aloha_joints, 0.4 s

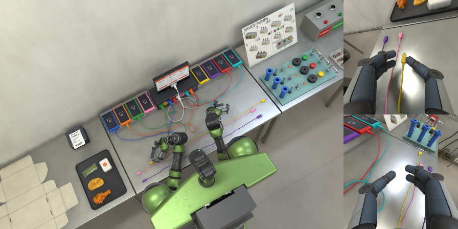R joints 4 -3 140 -18 -85 111, 473 -399 889, 23 -83 -50, -85 -42 31, 20, tips 0 -19 146, 12 18 146, -12 18 146. L joints -39 9 109 -59 -111 166, 419 148 805, -23 83 -51, 95 7 -32, 20, tips 0 19 145, 12 -18 146, -12 -17 146. Torso joints 434. Base. Camera -215 157 2608, 42 -13 -90, -47 -88 -10
[-0.682, 0.160, 1.907, -1.037, -1.945, 2.894, 0.16, 0.000, 0.019, 0.145, 0.012, -0.018, 0.146, -0.012, -0.017, 0.146, 0.076, -0.049, 2.442, -0.318, -1.485, 1.945, 0.16, 0.000, -0.019, 0.146, 0.012, 0.018, 0.146, -0.012, 0.018, 0.146, 0.434, 0.000, 0.000, 0.000]

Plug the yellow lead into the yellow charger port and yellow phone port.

[-0.683, 0.160, 1.904, -1.029, -1.944, 2.906, 0.16, 0.000, 0.019, 0.145, 0.012, -0.019, 0.146, -0.012, -0.017, 0.146, 0.376, -0.008, 2.392, -0.231, -1.449, 1.882, 0.15, 0.000, -0.020, 0.146, 0.012, 0.017, 0.146, -0.012, 0.017, 0.146, 0.434, 0.000, 0.000, 0.000]
